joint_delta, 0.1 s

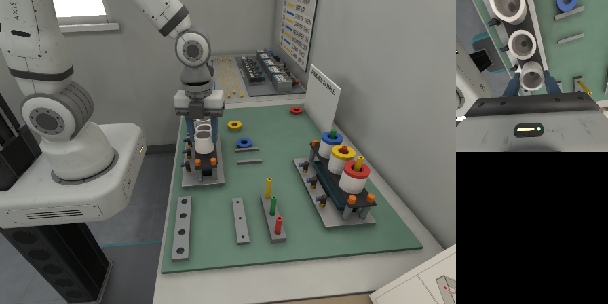R joints 0 5 139 0 36 -79, 380 3 955, 0 0 -100, 98 -19 0, 47. Torso joints 488. Base. Camera 416 -538 1302, 4 80 -59, 100 -7 -3

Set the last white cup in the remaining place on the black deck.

R499504500500496501495 B500500500
